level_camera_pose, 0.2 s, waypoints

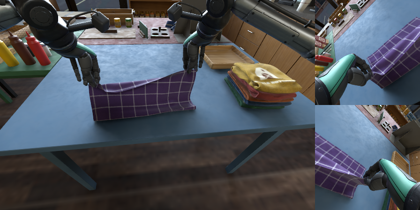R 117 243 421, 3 99 -16, -15 17 97, 0, tips 14 43 122, 21 53 126, 4 53 125, -13 47 122, -28 49 110. L -195 254 345, 2 98 -18, 6 -18 -98, 0, tips 16 -44 122, 21 -57 125, 4 -55 124, -12 -52 122, -28 -54 109. Base. Head -6 30. Camera 377, 2 71 70, 100 -3 0
R529561355503599484485517597000t500500500i500500500m500500500r500500500l500500500 L451564336502598482506482402000t500500500i500500500m500500500r500500500l500500500 B500500500 E500500

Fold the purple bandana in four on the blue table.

R529565358503598481485519597000t502511495i500490496m501496498 L451567338502598479507479402000t501491497i499509497m500501500
